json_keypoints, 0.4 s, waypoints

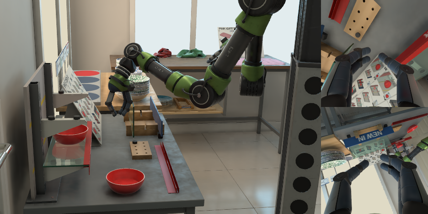R 274 -431 264, 64 55 -53, -46 83 31, 25, tips 0 -22 145, 12 21 146, -12 20 146. L 593 69 120, 3 1 -100, 63 77 3, 18, tips 0 18 145, 12 -17 147, -12 -17 147. Base. Camera 130 1567 591, 19 -94 -28, -98 -20 2
{"right": {"points": [197.6, -497.7, 328.6, 284.7, -450.1, 257.5, 263.9, -412.6, 271.4], "thumb": [0.0, -21.5, 145.2], "index": [11.5, 21.0, 146.3], "middle": [-11.5, 20.3, 146.1]}, "left": {"points": [589.2, 67.7, 240.2, 604.7, 83.8, 120.8, 580.8, 54.7, 119.7], "thumb": [0.0, 17.9, 145.3], "index": [11.5, -17.1, 146.7], "middle": [-11.5, -16.7, 146.6]}, "base": [0.0, 0.0, 0.000]}

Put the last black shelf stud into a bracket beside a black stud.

{"right": {"points": [197.6, -497.6, 328.6, 284.8, -450.2, 257.5, 263.9, -412.5, 271.4], "thumb": [0.0, -21.7, 145.3], "index": [11.5, 21.1, 146.2], "middle": [-11.5, 20.4, 146.0]}, "left": {"points": [536.9, 32.1, 146.0, 550.7, 44.9, 26.0, 523.9, 18.5, 26.1], "thumb": [0.0, 18.0, 145.3], "index": [11.5, -16.9, 146.8], "middle": [-11.5, -16.8, 146.5]}, "base": [0.2, -0.1, 0.000]}
